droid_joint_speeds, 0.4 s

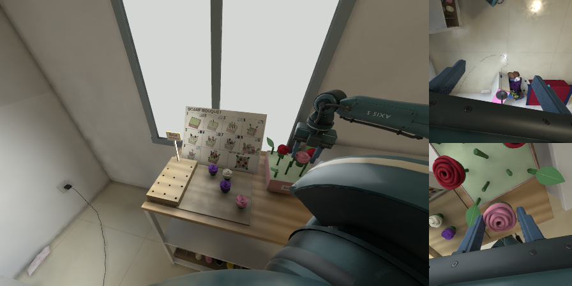R joints 73 114 -79 111 -85 83 61, 245 -553 221, 0 1 -100, -89 -45 -1, 52. L joints 121 87 -89 133 115 -112 79, 268 337 359, 0 -1 -100, -47 88 -1, 110. Torso joints 413. Base. Head -36 37. Camera 100 -50 595, 65 -46 -60, -58 -81 0

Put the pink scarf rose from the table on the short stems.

[-0.06, -0.48, 0.34, -1.08, -0.05, 0.35, -0.61, 0.61, 0.00, 0.00, 0.00, 0.00, 0.00, 0.00, 0.00, 0.00, 0.000, 0.000, 0.000, 0.000, 0.00, 0.00]
